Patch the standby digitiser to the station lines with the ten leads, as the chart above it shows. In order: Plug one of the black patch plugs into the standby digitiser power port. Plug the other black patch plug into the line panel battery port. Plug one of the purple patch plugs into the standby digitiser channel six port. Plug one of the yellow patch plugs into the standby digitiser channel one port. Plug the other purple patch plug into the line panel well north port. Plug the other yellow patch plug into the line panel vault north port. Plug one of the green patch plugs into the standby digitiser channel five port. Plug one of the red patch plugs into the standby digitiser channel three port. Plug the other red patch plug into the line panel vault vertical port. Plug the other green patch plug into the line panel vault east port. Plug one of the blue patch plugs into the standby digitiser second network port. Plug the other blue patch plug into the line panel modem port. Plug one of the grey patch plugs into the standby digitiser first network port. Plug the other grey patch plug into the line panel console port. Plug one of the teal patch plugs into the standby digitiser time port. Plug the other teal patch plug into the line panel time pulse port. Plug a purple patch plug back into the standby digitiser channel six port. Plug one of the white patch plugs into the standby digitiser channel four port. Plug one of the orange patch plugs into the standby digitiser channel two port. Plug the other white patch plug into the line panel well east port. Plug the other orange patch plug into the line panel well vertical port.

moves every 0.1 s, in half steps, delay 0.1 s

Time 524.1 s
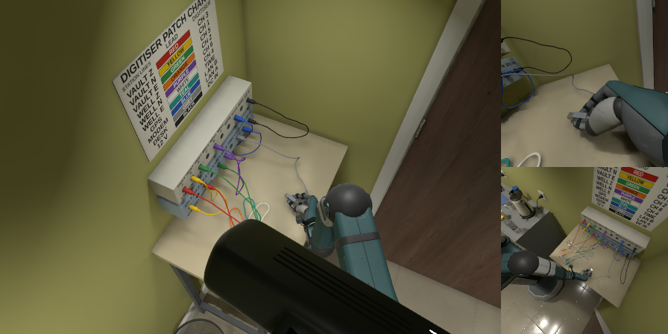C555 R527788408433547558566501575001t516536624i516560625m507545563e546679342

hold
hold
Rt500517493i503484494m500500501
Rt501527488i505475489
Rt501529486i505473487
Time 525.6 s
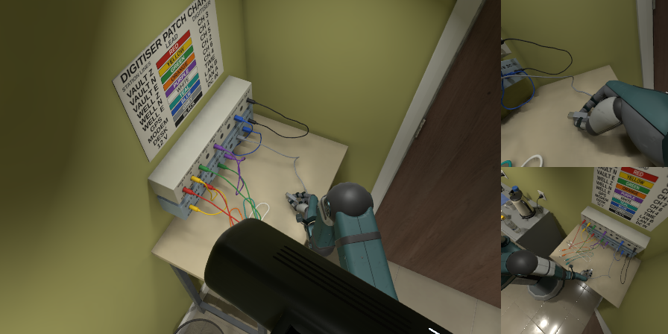C555 R528785409434547558566501575000t515538624i516560625m507545563e547676341

R502424517
R502408523
R502398533501500498500
R497392543499500498500
R490394553497498495500
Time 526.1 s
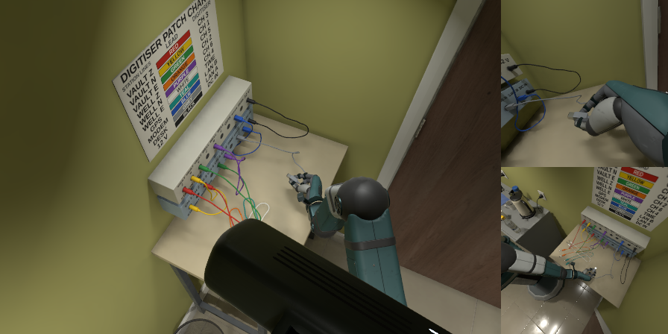C555 R528762415434548558567500575000t515538624i516560625m507545563e548660333

R483398564496496493500
R474406576494494490500
R468416583493492488500
R461428585491490487500
R455438585493490488500t504527487
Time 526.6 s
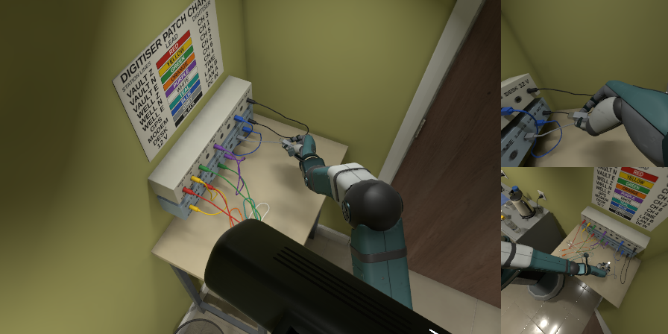C555 R521737435435556552562499578000t514538623i516560625m507545563e548647324

R451456578494490490500
R447470571494490492500
R443486562498490493500
R443500551499492496500
R444510541501492498500
